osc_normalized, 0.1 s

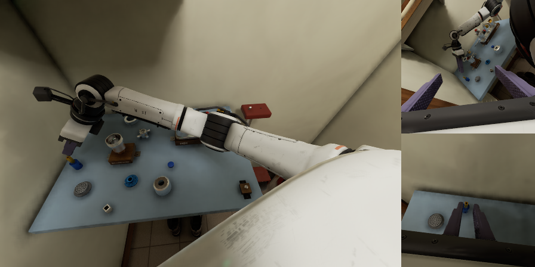R 596 171 112, 28 61 -74, 91 -42 0, 24. L 205 315 330, 70 -60 -38, -68 -42 -60, 128. Base. Head -30 48. Camera 138 -39 498, 58 -33 -74, -50 -87 0

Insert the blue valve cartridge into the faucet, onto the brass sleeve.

[0.010, 0.039, -0.032, -0.006, 0.002, 0.014, 0.62, 0.000, 0.000, 0.000, 0.000, 0.000, 0.000, -1.00, 0.000, 0.000, 0.000, 0.000, 0.000]
